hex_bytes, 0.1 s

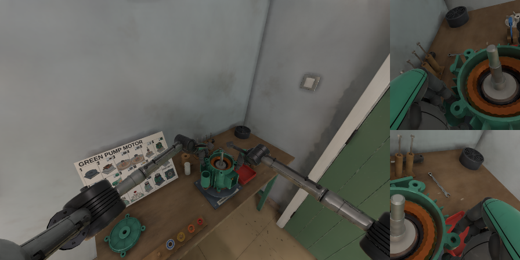R 211 547 500, -22 97 9, 38 0 92, 13, tips 14 27 124, 15 67 125, 7 44 73, -10 40 63, -21 39 59. L 53 544 524, 23 97 -8, -38 1 -93, 13, tips 14 -27 124, 15 -66 126, 7 -44 73, -10 -40 65, -21 -40 59. Base. Camera 733, 0 56 83, 100 0 0

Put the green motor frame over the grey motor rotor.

80D8017CC800800800DC98008008008008008008008008008008008007FC7FE80C80D8027C6800800800DB280080080080080080080080080080280280F800800800800800800
